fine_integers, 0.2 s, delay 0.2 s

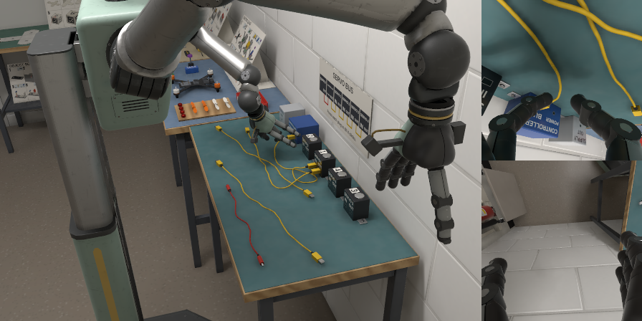R 458 -614 433, 0 0 -100, 0 100 0, 126, tips 0 -75 145, 23 74 147, 0 74 147, -23 74 147. L 500 374 57, 40 35 -85, -72 69 -6, 20, tips 0 20 145, 23 -103 129, 0 -18 147, -23 -103 129. Base. Camera 72 -1166 888, 17 85 -50, 97 -23 -6
45762,-61351,43255,3,-31390,-34,12610,0,-7530,14509,2303,7362,14674,0,7362,14674,-2303,7362,14674,49965,37440,5689,-10455,23744,2262,2007,0,1951,14490,2303,-10273,12877,0,-1825,14684,-2303,-10299,12879,0,0,0

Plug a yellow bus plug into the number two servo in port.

45732,-61322,43310,4,-31401,-14,12610,0,-7529,14510,2303,7361,14675,0,7361,14675,-2303,7360,14675,48056,44926,5611,-13830,22125,3330,2012,0,1971,14489,2303,-10364,12877,0,-1782,14639,-2303,-10317,12914,3,1,1
